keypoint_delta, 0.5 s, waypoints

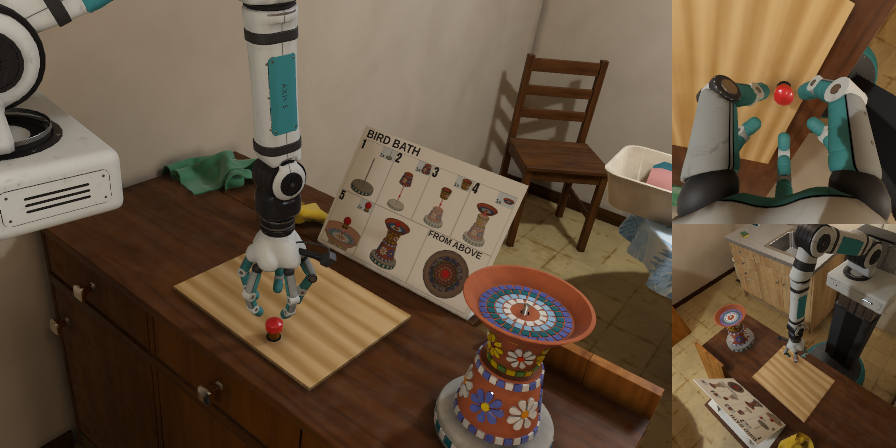R -57 692 914, 0 100 0, -97 0 -25, 64, tips 0 -40 146, 38 -12 146, 23 32 147, -23 32 147, -38 -12 147. Base. Camera 1591, 4 50 87, 100 -8 0

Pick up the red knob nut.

R502513499491500497506500501t500505500i496502500m497495500r503496500l505502500 B500500500
